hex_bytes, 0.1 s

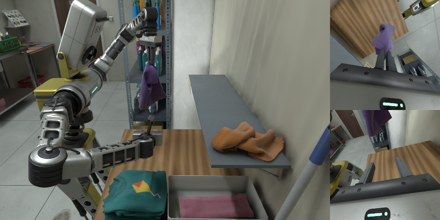R -69 506 800, 2 31 95, 100 0 -2, 60. L -70 266 1069, -1 100 -3, -69 2 72, 7. Base. Camera 1559, 0 45 89, 100 1 0

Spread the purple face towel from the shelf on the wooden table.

8008008008008008007558058048037F580E8D1EF2800800800
